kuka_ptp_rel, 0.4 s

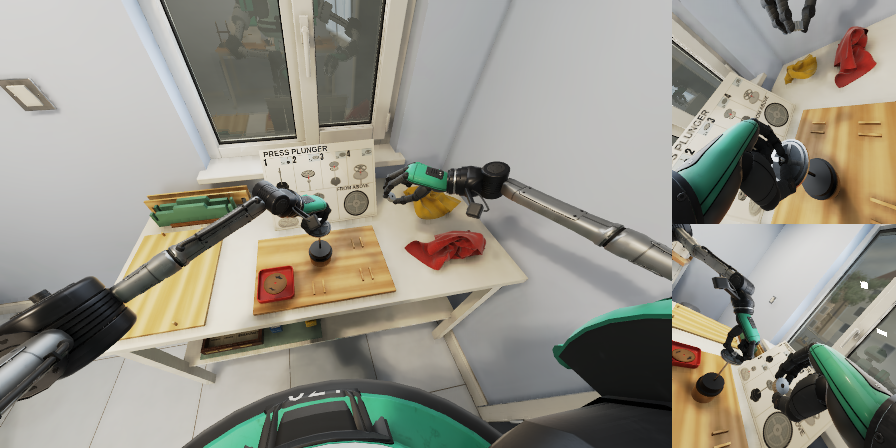R joints 33 66 -43 92 140 -40 -81, 516 -231 1040, 31 49 -82, 43 70 57, 17, tips 15 30 124, 24 62 125, 6 62 125, -10 43 56, -22 42 51. L joints 51 23 -64 83 49 -51 4, 531 -28 934, 5 -5 -100, -67 74 -7, 6, tips 18 -32 106, 18 -61 108, 6 -44 63, -10 -42 56, -22 -42 51. Torso joints 377. Base. Head -9 47. Camera 88 -12 1434, 66 -10 -74, -15 -99 0

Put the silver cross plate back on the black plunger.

R: GRIP(2.4)
L: PTP_REL {A1 0.11, A2 0.07, A3 0.08, A4 0.15, A5 0.10, A6 -0.19, A7 0.02}
L: GRIP(5.2)
L: SET_thumb({thumb_x -0.7, thumb_y 4.3, thumb_z 2.3})
L: SET_index({index_x -1.2, index_y -8.2, index_z 3.4})
L: SET_middle({middle_x 0.0, middle_y 0.8, middle_z -0.1})
L: SET_ring({ring_x 0.2, ring_y 1.0, ring_z 0.4})
